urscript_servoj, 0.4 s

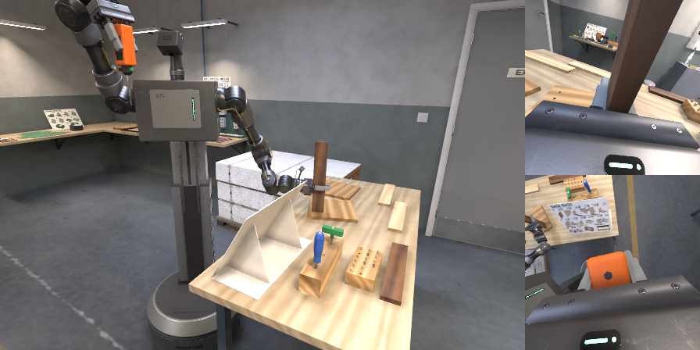R joints 147 8 -111 66 -69 57 101, 540 -38 733, 20 38 -90, 88 -47 0, 42. L joints -38 20 11 98 68 -14 -147, 157 708 151, 26 97 -1, 97 -26 0, 17. Torso joints 877. Base. Camera 1470 292 636, -95 7 -30, 7 100 1
servoj([2.5629, 0.1325, -1.9417, 1.1596, -1.2089, 0.9884, 1.7615]) # right
rq_move(158) # right
servoj([-0.6554, 0.3555, 0.1873, 1.7118, 1.1953, -0.2473, -2.5591]) # left
rq_move(216) # left
set_torso([0.877])
set_base([0.000, 0.000, 0.0000])

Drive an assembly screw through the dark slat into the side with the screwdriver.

servoj([2.5654, 0.1322, -1.9430, 1.1582, -1.2098, 0.9912, 1.7601]) # right
rq_move(181) # right
servoj([-0.6448, 0.3476, 0.1834, 1.6920, 1.2034, -0.2297, -2.5578]) # left
rq_move(154) # left
set_base([0.000, 0.000, 0.0001])
